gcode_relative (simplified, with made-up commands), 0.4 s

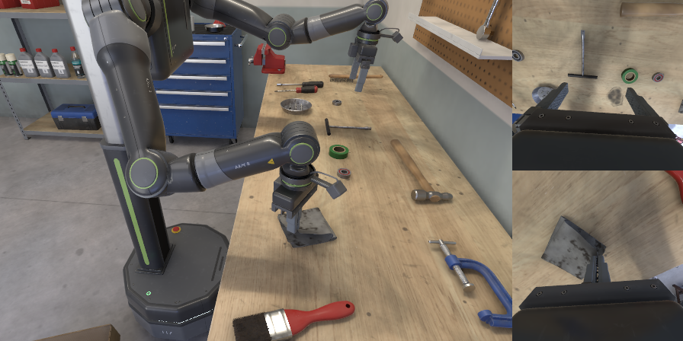R 490 -424 49, 1 1 -100, -49 -87 -1, 2. L 680 102 202, -9 0 -100, 0 -100 0, 110. Camera 462 -931 543, -9 82 -57, 99 10 0

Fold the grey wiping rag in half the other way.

T1 G91 G1 X-1.6 Y-6.8 Z-11.5 A10.1 B-4.9 C7.2 S0.1
